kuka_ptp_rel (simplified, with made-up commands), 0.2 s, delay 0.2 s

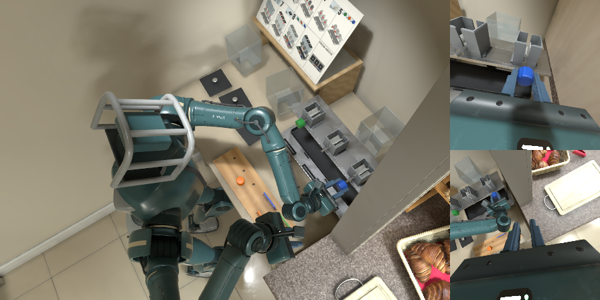R joints 152 57 -111 115 -70 81 42, 420 -216 443, 56 14 -82, 25 -97 1, 20. L joints 100 -10 -124 72 -134 92 122, 610 6 181, 81 47 -34, 50 -87 -1, 30. Torso joints 360. Base. Camera 342 -406 1392, -9 42 -90, 99 -1 -11

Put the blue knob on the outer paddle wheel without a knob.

L: PTP_REL {A1 0.08, A2 0.80, A3 -0.09, A4 0.43, A5 -0.48, A6 -0.94, A7 0.13}
L: GRIP(0.0)
